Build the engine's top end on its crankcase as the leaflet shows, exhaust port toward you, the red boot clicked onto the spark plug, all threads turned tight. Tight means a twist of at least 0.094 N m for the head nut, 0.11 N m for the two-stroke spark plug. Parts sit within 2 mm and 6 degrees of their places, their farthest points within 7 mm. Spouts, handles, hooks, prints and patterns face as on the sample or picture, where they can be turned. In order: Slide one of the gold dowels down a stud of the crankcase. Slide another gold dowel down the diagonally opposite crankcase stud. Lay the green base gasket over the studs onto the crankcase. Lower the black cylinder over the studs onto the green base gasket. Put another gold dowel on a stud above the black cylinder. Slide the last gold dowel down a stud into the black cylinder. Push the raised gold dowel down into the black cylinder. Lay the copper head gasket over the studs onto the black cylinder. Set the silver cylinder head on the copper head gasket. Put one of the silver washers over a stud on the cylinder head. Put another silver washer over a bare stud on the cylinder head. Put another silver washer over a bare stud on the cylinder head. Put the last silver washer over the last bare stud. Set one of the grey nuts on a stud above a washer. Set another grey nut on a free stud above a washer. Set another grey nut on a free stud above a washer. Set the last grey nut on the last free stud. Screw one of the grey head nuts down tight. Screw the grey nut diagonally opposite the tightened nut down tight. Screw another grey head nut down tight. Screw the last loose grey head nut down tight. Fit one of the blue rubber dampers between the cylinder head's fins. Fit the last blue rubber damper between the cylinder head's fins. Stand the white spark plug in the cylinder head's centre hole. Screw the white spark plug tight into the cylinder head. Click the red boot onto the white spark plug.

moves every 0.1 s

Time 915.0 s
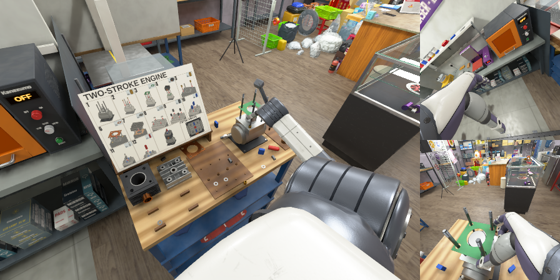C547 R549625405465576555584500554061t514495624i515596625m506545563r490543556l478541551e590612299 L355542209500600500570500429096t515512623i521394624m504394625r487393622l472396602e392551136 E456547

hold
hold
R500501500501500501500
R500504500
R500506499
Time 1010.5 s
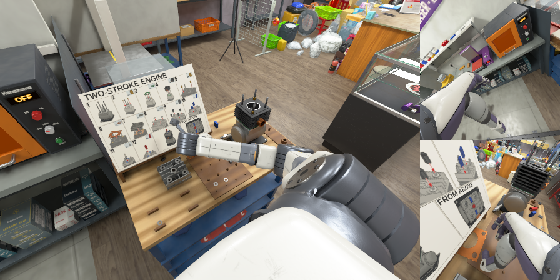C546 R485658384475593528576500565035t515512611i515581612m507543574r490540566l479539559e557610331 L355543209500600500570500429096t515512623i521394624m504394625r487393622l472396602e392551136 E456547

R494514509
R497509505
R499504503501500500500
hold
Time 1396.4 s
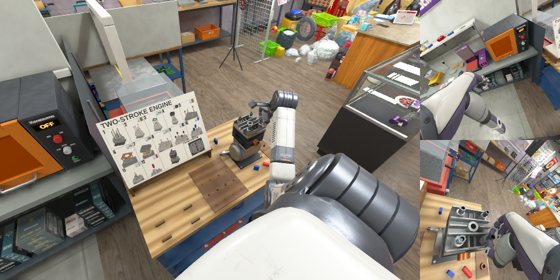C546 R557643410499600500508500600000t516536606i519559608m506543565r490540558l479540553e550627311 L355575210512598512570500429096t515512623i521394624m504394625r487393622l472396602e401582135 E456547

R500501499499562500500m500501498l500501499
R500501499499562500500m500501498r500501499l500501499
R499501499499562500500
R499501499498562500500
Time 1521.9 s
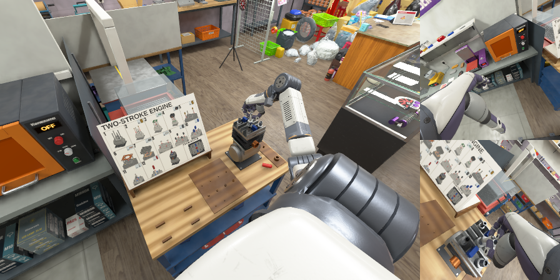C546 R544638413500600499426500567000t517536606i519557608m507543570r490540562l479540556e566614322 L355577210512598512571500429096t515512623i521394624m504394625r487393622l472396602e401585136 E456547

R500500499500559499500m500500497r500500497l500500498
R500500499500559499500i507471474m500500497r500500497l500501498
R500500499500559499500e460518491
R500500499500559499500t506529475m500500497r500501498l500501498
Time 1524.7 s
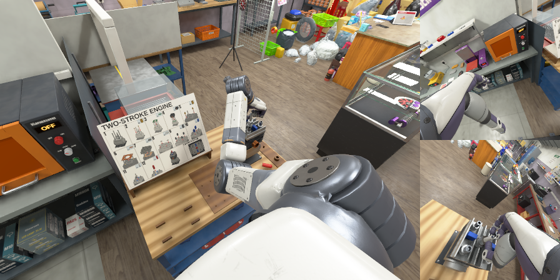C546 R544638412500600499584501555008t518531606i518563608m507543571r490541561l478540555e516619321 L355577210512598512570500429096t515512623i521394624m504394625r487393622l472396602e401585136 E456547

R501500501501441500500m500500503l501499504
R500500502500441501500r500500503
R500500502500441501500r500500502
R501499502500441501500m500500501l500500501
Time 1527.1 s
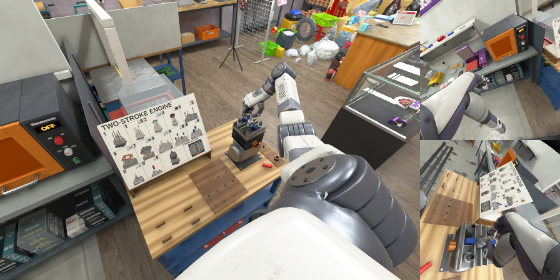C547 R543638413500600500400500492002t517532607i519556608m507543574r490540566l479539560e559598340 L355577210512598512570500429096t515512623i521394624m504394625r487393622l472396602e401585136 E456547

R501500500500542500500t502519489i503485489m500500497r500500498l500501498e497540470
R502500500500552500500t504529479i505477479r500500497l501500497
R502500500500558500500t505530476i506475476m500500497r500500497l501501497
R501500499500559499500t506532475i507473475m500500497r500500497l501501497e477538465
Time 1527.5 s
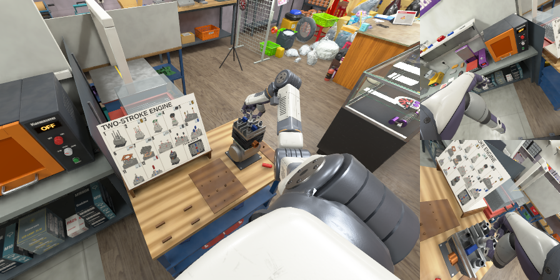C546 R544638413500600499415500552000t517535606i519556608m507543571r490540563l479539557e556614328 L355577210512598512570500429096t515512623i521394624m504394625r487393622l472396602e401585136 E456547

R501500499500559499500i507472475m500500497r500500497
R500500499500558500500t506530475i507471474m500500497r500500497l500500498
R500500499500559500500m500500497r500500497l500500498e460519481
R500500500500559499500
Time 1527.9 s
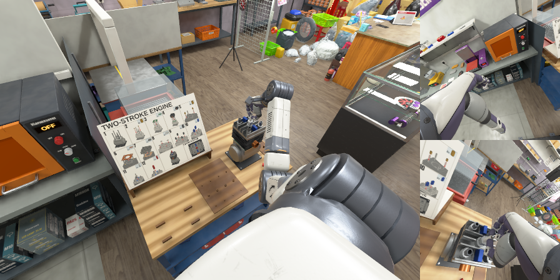C546 R544638413499600500476500597000t517537606i519557608m507543567r490540560l479540554e544624317 L355577210512598512570500429096t515512623i521394624m504394625r487393622l472396602e401585136 E456547

R500500499499559499500m500500497r500501497l500501498
R499500499499559499500
R499500499499558499500
R499500499499559499500m500501498r499501499l500501499
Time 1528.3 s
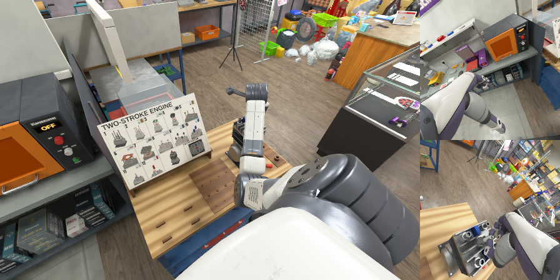C547 R545638412500600500550500586000t517537606i519558608m507543565r490541557l479541552e527625316 L355577210512598512570500429096t515512623i521394624m504394625r487393622l472396602e401585136 E456547

R499500499499559500500
R499500499499559500500
R499500500499559500500i508470473m500501499r500502499
R499500500499557500500
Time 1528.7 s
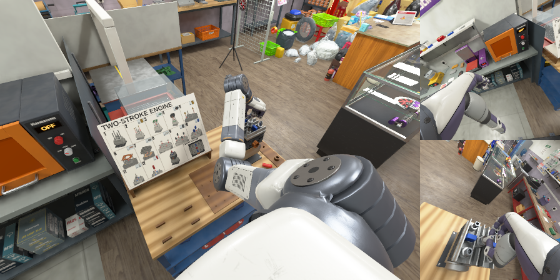C547 R544638412500600500594500535000t517537606i519558608m507544563r490542556l478542551e513615326 L355577210512598512570500429096t515512623i521394624m504394625r487393622l472396602e401585136 E456547

R499500500500550500500
R499500499500540500500
R499500499500524500500
Rt505526480i507472477l500500499
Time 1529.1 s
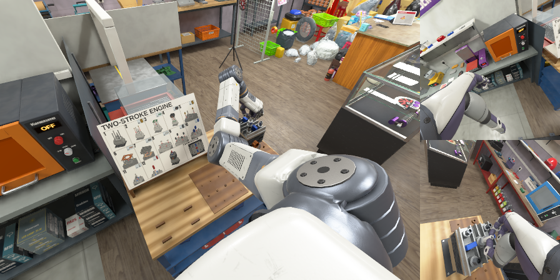C547 R544638411501600500596499472000t517537606i518558608m507545562r490543556l478542551e511603336 L355577209512598512570500429096t515512623i521394624m504394625r487393622l472396602e401585136 E456547

R500499500500502501500t504522484i506475481m500500499r500500499
Rt503519487i505478484m500501498r500501498l500501498
Rt503518488i505479485m500500499r500501499l500500499
R499500500t501510494i502489493
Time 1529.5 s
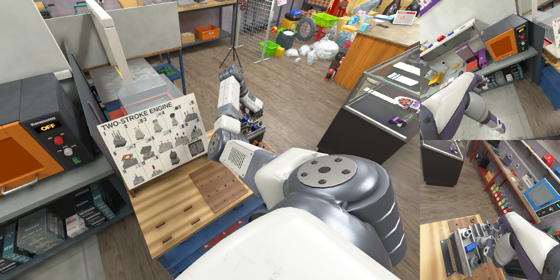C546 R544638412500600499595500470000t518536606i519557608m507546561r490544554l478543550e511602337 L355577210512598512570500429096t515512623i521394624m504394625r487393622l472396602e401585136 E456547

R499500500500499500500t500501500i500501500m500499501r500499501l500499501
R499500500500492500500t500498500i500502500m500500501
R500500500500480500500t500496500i499505500
R501500500500465500500t500495500i499505500m500499503r500499502l501500501
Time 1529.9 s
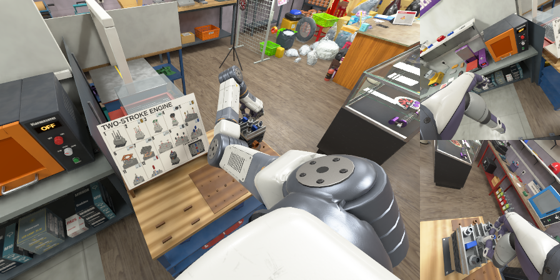C547 R544638412500600499598500481003t518534606i518560608m507545562r490543555l477542550e511605335 L355577209512598512570500429096t515512623i521394624m504394625r487393622l472396602e401585136 E456547

R502500500500452500500i499504500m500499506r500499503l501498505
R502500500500445500500t500499500i500501500m500500507r500498507l501499504
R502500500500442500500m500500506r500500505l501498504
R501500501500441500500m500500506r500499503l501499504e535531471
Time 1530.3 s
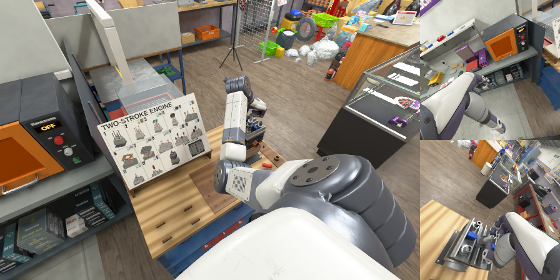C546 R544638412500600499584500555007t518531606i518563608m507544570r490541562l479539555e515618323 L355577210512598512570500429096t515512623i521394624m504394625r487393622l472396602e401585136 E456547

R501500501500441500500r500500502l500499504
R501500502500441501500r500500502l500500503e549518484
R501500502500441501500m499500501r500500502
R501500502500440501500r500500502
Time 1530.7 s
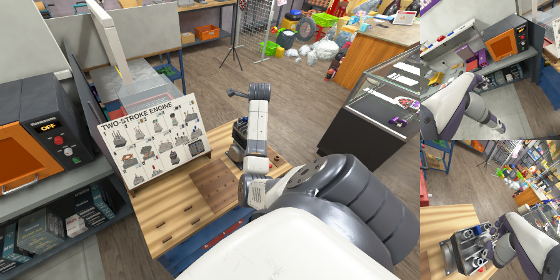C546 R544638412501600499521501598007t518531606i518563608m506544573r490541564l478539559e532626316 L355577210512598512570500429096t515512623i521394624m504394625r487393622l472396602e401585136 E456547

R500500501500440501500
R500500501500441501500m500500501r500499501
R500500501500441501500r500499501e541482518
R500500502499441501500
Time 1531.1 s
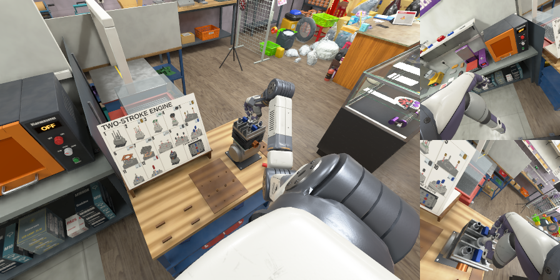C546 R544638413501600500446501584007t518531606i518563608m506544574r490540566l479539559e549622319 L355577210512598512570500429096t515512623i521394624m504394625r487393622l472396602e401585136 E456547

R500500501499441501500
R500500501499441501500
R500500500499441502500e516456539
R500499500499446501500
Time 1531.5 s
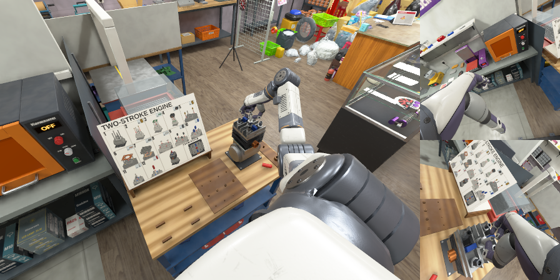C546 R543638413501600500402501522007t518531606i518563608m506544574r490540566l479539559e559609331 L355577210512598512570500429096t515512623i521394624m504394625r487393622l472396602e401585136 E456547

R500499500499454501500
R500499499500468501500
R501499499500484501500
hold
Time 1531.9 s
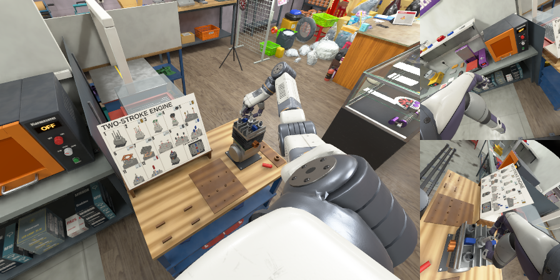C547 R543638413500600500401500485007t518531606i518563608m506544574r490540566l479539559e559597341 L355577209512598512570500429096t515512623i521394624m504394625r487393622l472396602e401585136 E456547

hold
hold
Rt500505500i501494500
R499501500500501500500
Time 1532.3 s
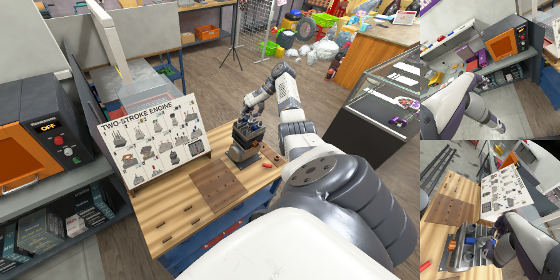C547 R543638413500600500401500485003t518533606i518560609m506544574r490540566l479539559e559596341 L355577210512598512570500429096t515512623i521394624m504394625r487393622l472396602e401585136 E456547

R499501500500502500500i501494499
R499500500500504500500t500498500i500494500
R500500500500514500500t501503497i501494497
R500501501500527499500t502517489i503484488m500500497r500501498l500500498
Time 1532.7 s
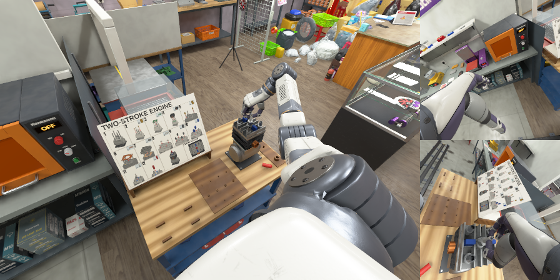C547 R543638413500600500400500497001t518533606i519555608m506544574r490540566l479539559e560598340 L355577210512598512570500429096t515512623i521394624m504394625r487393622l472396602e401585136 E456547

R501501501500542499500t504528480i506477478r500500497l501500497
R501500500500552500500t505530477i506474475m500500497e493544464
R502500499500558500500t505532476i507472475m500500497r500500497l501501497
R501500499500559500500i507472474m500500497r500500497
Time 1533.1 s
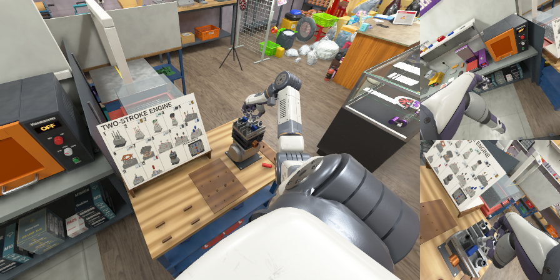C546 R544638413500600499420500560000t517536606i519557608m506544570r491540562l479540555e558614327 L355577210512598512571500429096t515512623i521394624m504394625r487393622l472396602e401585136 E456547

R501500499500559499500t505530476m500500497l500500498e472532469
R500501500500559499500i508470472m500500497r500500497l500500498
R500501500500559499500
R500501500500559499500m500500497r499501497l500501498
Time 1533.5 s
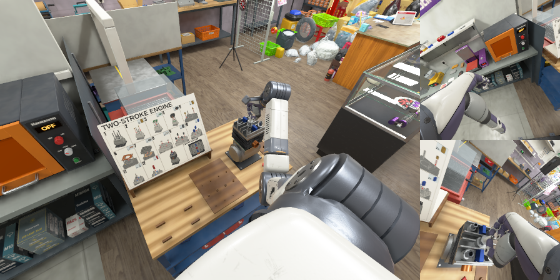C546 R545638413500600500485500599000t517537606i518557609m506544566r491540559l479540553e547624317 L355577210512598512571500429096t515512623i521394624m504394625r487393622l472396602e401585136 E456547

R500501500500559499500
R500501499499559499500m500500497
R499501499499559499500m500501498r500501499l500501499
R499501500499559500500
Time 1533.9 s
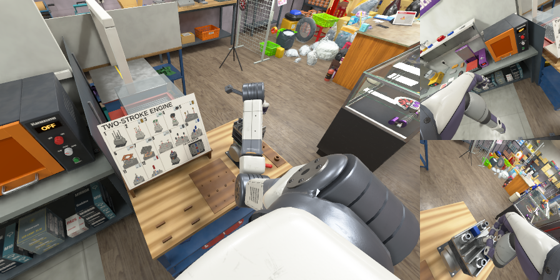C546 R545638412500600500559500581000t517537606i518558608m506545563r490541557l478541551e530625316 L355577210512598512570500429096t515512623i521394624m504394625r487393622l472396602e401585136 E456547

R499500499499559500500
R499500499499559500500r500501499
R499500500499559500500
R499500499499557500500
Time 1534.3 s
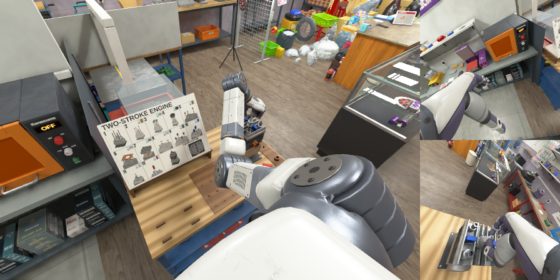C547 R544638412500600500599500516000t517537606i518558608m506545563r490542556l478542551e515616326 L355577210512598512570500429096t515512623i521394624m504394625r487393622l472396602e401585136 E456547

R499500499499550500500
R499500499499540500500e489463529
R500500499500524500500
R500500499t505526479i508471475m500500499r500501499
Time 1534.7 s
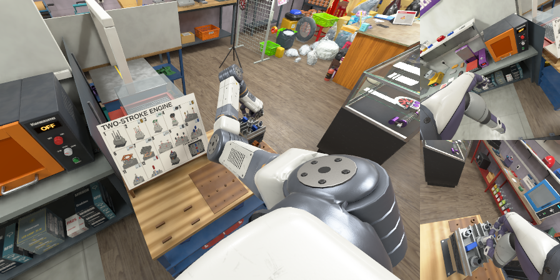C547 R544638411501600500596499471000t517537606i518558608m506545563r490542556l478542551e511602336 L355577209512598512570500429096t515512623i521394624m504394625r487393622l472396602e401585136 E456547

Rt504523482i506473478
Rt504526479i507471475
Rt505528476i508470472
Rt502516489i504482488
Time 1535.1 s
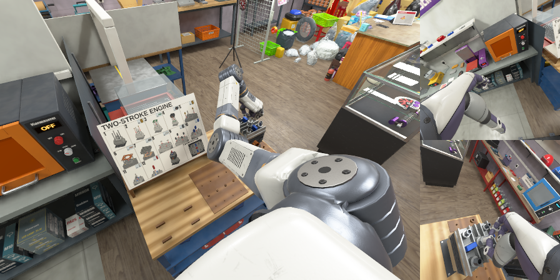C547 R544638411501600499595499470000t518537606i519558608m506545562r490543556l478542551e511602337 L355577209512598512570500429096t515512623i521394624m504394625r487393622l472396602e401585136 E456547

R500500500t499500500i500499500
R500500500500491501500t500498500i500502500
R500500500500479501500t500496500i500505500
R501500500500464500500t500495500i499506500m500499503r500499502l500499501
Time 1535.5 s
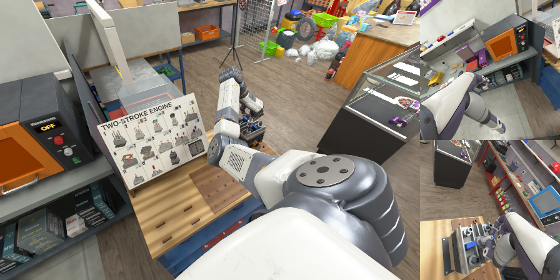C547 R544638412500600499599500486004t518534606i518561609m506545562r490543556l478542551e510604335 L355577210512598512570500429096t515512623i521394624m504394625r487393622l472396602e401585136 E456547

R501500501501452500500i499504499m500499506r500498506l501497503
R501500500500444500500t500498500r500499504l500498505
R502500500500441500500i500500499m500500506r500497504l500499503
R502500501500441500500i500499500m500500506r500499505l500500502e537532472
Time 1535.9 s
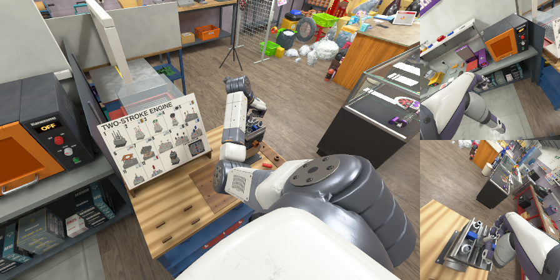C546 R544638412500600499583500555008t518531606i518563608m506544570r490540561l478539555e514618322 L355577210512598512570500429096t515512623i521394624m504394625r487393622l472396602e401585136 E456547

R502500501500441500500t500501500m500500505l501500502
R501500502500440500500m500500502r500501503e550519484
R500500502500441501500m500500502r500500502l500500502
R500500502500441501500l500500502
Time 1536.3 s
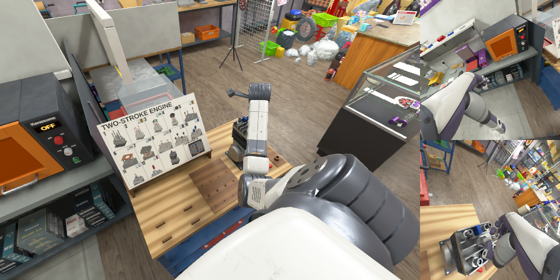C546 R544638412501600499530501596007t518531606i518563608m506543573r490540565l479539557e531625316 L355577210512598512570500429096t515512623i521394624m504394625r487393622l472396602e401584136 E456547

R500499501500441501500
R500499501500441501500l500500502
R500500501499441502500l500500501
R500501502499440502500
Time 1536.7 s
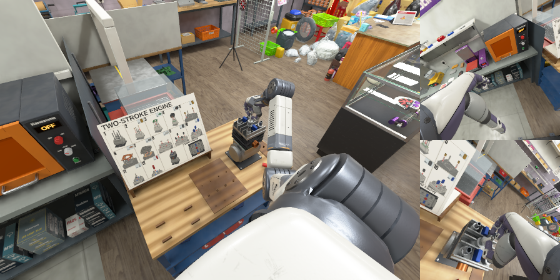C546 R544638413502600500454501589006t518532606i518563608m506543574r490540566l478539560e549622319 L355577210512598512570500429096t515512623i521394624m504394625r487393622l472396602e401584136 E456547

R500500501499440501500e530468531
R499500501500441501500
R499499500499441501500
R500500500499446501500
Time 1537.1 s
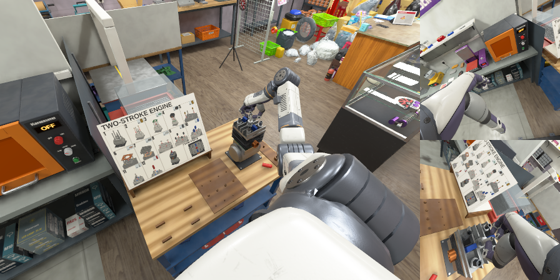C546 R543638413501600500405501530007t518531606i518563608m506543574r490540566l478539560e559609332 L355577210512598512570500429096t515512623i521394624m504394625r487393622l472396602e401584136 E456547

R500499500499455501500
R500500500500469501500
R501499500500484501500
hold
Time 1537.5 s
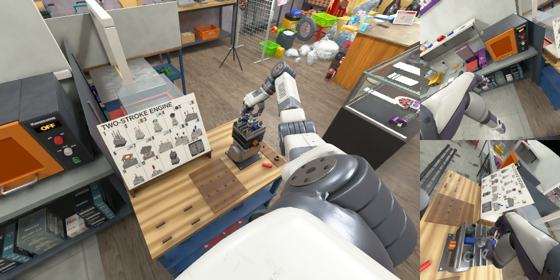C547 R543638413500600500401500485007t518531606i518563608m506543574r490540566l478539560e559596341 L355577209512598512570500429096t515512623i521394624m504394625r487393622l472396602e401584136 E456547

hold
hold
Rt500505500i501495500
R499501500500501500500
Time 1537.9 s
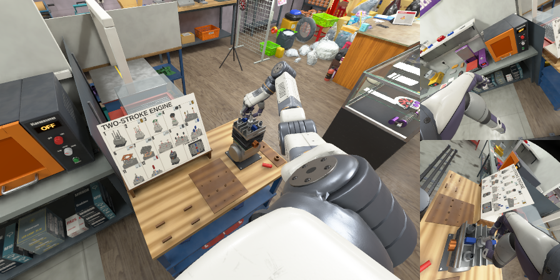C546 R544638413500600500401500484003t518534606i518560608m506543574r490540566l478539560e559596342 L355577210512598512570500429096t515512623i521394624m504394625r487393622l472396602e401584136 E456547

R499501500500502500500i501495500
R499500500500504500500t500497500i500495500
R499500500500514500500t500497500i500495500
R500500500500527499500t501510494i502489493m500500498r500500499l500500499
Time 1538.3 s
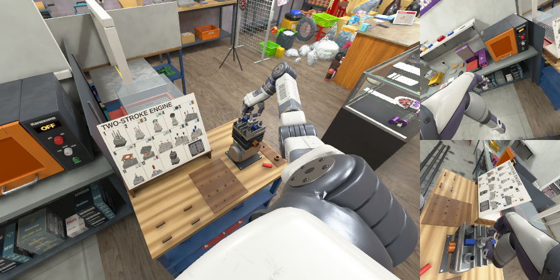C547 R543638413500600500400500496002t518532607i519555608m506543574r490540566l478539560e560598340 L355577210512598512570500429096t515512623i521394624m504394625r487393622l472396602e401584136 E456547

R501501500500542499500t503525485i505481484m500500497r500500497l501500497e499539469
R502500500500552500500t505532476i507476476m500500497
R502500500501558500500i507475476m500500497r500500497l501501497
R501500499500560500500t506532475i507473475m500500497r500500497l501500497e479540464
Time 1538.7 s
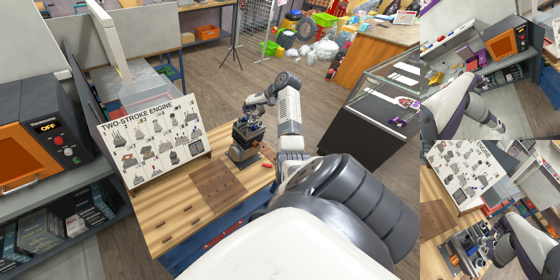C546 R544638413500600500420500560000t517536606i519556608m506544570r491540562l479540556e558613327 L355577210512598512571500429096t515512623i521394624m504394625r487393622l472396602e401585136 E456547

R501500499500559499500m500500497l500500498
R500500499500559500500t506530475i508471474m500500497r500500497l500500498e465527475
R500500499500559499500
R500500499500559499500i508470473m500500497r500500497l500501498
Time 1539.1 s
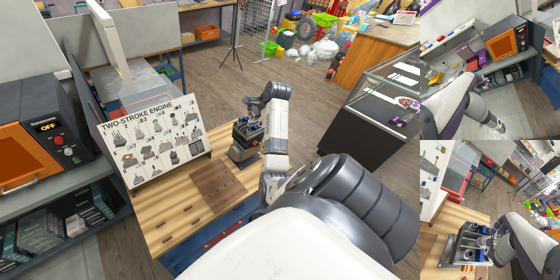C546 R545638412499600500485500599000t517537606i518557608m506544567r491540559l479540554e546624317 L355577210512598512571500429096t515512623i521394624m504394625r487393622l472396602e401584136 E456547

R499500499499559499500
R499500499499559499500m500500497r499501498l500501498
R499500499499559499500
R499500500499559499500
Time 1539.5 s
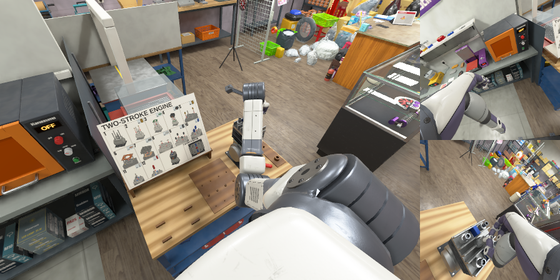C546 R545638412500600500558500581000t518537606i518558608m507544564r490540557l479541552e530625316 L355577210512598512570500429096t515512623i521394624m504394625r487393622l472396602e401584136 E456547

R498500500499559499500m500501499r500502499l500501499
R498500500499559499500
R498500500499559500500
R499500500499557500500
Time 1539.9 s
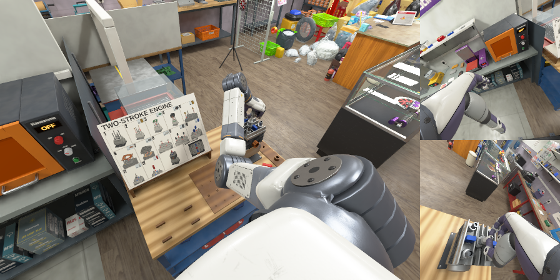C546 R544638412500600500599500517000t518537606i518558608m506545563r490542556l478542551e515616326 L355577210512598512570500429096t515512623i521394624m504394625r487393622l472396602e401584136 E456547

R499500500499550500500
R499500500499540500500e489462530
R499500500500524500500
hold
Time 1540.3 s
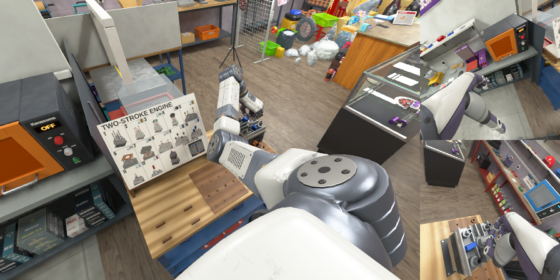C547 R544638411501600500596499472000t518537606i518558608m506545563r490542556l478542551e511602336 L355577209512598512570500429096t515512623i521394624m504394625r487393622l472396602e401585136 E456547

hold
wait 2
Rt502516489i504482488
R500500500500497501500t500499500i500499500
R500500500500486501500t500498500i500502500
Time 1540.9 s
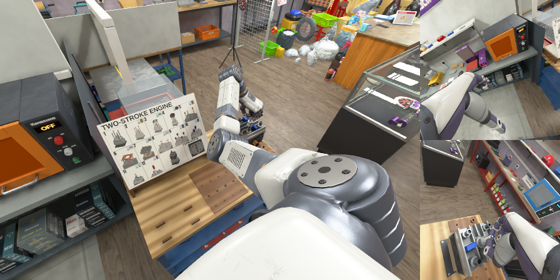C547 R544638412501600500596499471000t518536606i518557608m506545563r490542556l478542551e510602337 L355577210512598512570500429096t515512623i521394624m504394625r487393622l472396602e401585136 E456547

R500500500500473501500t500496500i499505500
R501500500500458500500t500495500i499506499m500499503r500499502l500499501
R502500501500448500500m500499506r500497503l501497503
R502500501500442500500t500498500i500501500m500500506r500499506l501498505
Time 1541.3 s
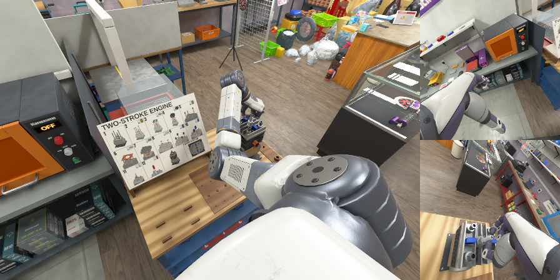C547 R544638412500600499598500519007t518531606i518563608m506544566r490541558l478540552e512613327 L355577210512598512570500429096t515512623i521394624m504394625r487393622l472396602e401585136 E456547

R502500501500441500500m500500506r500500504e529533469
R502500501500441500500i500499500m500500505r500499503l500500502e542529474
R501500501500441500500m500500504r500500502l500500502
R501500501500440501500r500500502
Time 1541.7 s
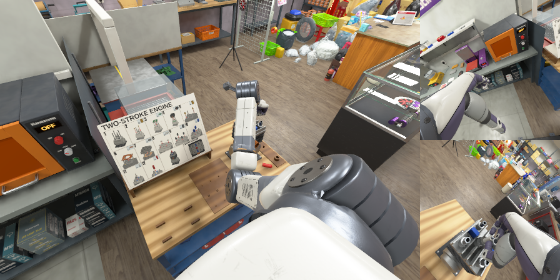C546 R544638412501600499556501583007t518531606i518563608m507544573r490540563l479539556e525624317 L355577210512598512570500429096t515512623i521394624m504394625r487393622l472396602e401585136 E456547

R500499502501441501500r500500502l500500502
R500500502500441501500m500500501r500500502l500500502
R500500501500441501500r500500502
R501500501500440501500l501500502
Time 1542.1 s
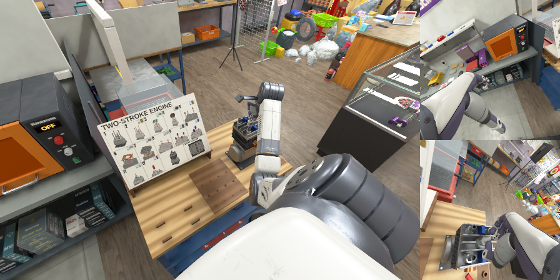C546 R544638413501600499482501598007t518531606i518563608m507544574r490540565l478539559e542625317 L355577210512598512570500429096t515512623i521394624m504394625r487393622l472396602e401585136 E456547

R500500501500441501500
R500500501499441501500
R500500501499441501500
R499500501499441501500e520458538
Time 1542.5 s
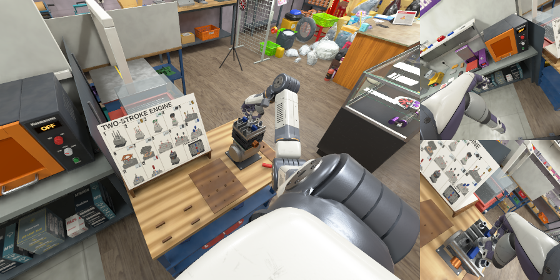C546 R544638413502600500418501557007t518531606i518563608m507544574r490540566l479539560e557615326 L355577210512598512570500429096t515512623i521394624m504394625r487393622l472396602e401585136 E456547

R499500500499442501500
R500499500499450501500
R501499499499460501500t500501500
R501499499500477501500
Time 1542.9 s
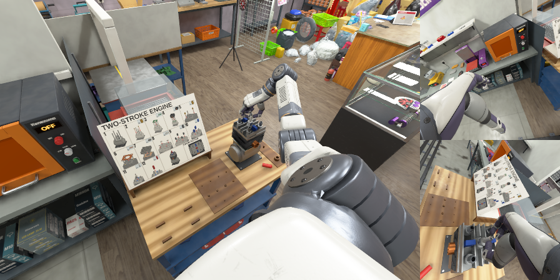C547 R543638413501600500400501494007t518531606i518563608m507544574r490540566l479539560e560599339 L355577210512598512570500429096t515512623i521394624m504394625r487393622l472396602e401585136 E456547

R500499499500490501500
hold
hold
hold
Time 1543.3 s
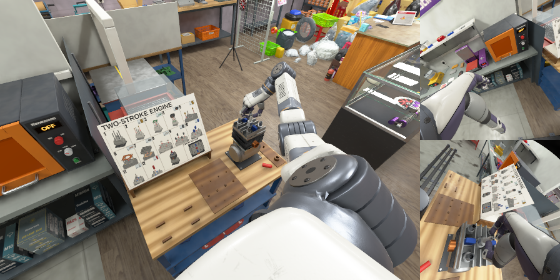C546 R543638413500600500401500485007t518531606i518563608m507544574r490540566l479539560e559596341 L355577210512598512570500429096t515512623i521394624m504394625r487393622l472396602e401585136 E456547

Rt500504500i501495500
R500501501500501500500
R500501500500502500500i501495500
R500500500500504500500t499498500i500495500
